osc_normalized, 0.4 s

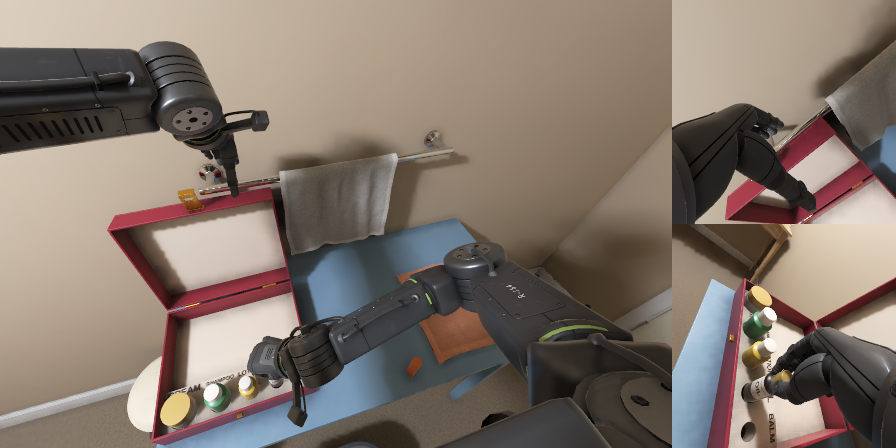R 328 57 116, 8 1 -100, 50 87 5, 9, tips 12 28 105, 20 47 105, 5 53 106, -9 36 47, -18 35 43. L 567 39 433, 0 0 -100, -100 0 0, 81, tips 13 10 103, 18 -89 104, 3 -90 105, -11 -90 102, -24 -88 86. Base. Camera 131 -23 718, 67 -20 -72, -28 -96 0

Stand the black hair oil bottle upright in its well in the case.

[-0.001, 0.000, -0.064, -0.002, -0.008, 0.000, 1.00, 0.000, 0.000, 0.000, 0.000, 0.000, 0.000, 0.000, 0.000, 0.000, 0.000, 0.000, 0.000, 0.000, 0.000, 0.000, 0.000, 0.000, 0.000, 0.000, 0.000, 0.000, -1.00, 0.000, 0.000, 0.000, 0.000, 0.000, 0.000, 0.000, 0.000, 0.000, 0.000, 0.000, 0.000, 0.000, 0.000, 0.000, 0.000, 0.000, 0.000]
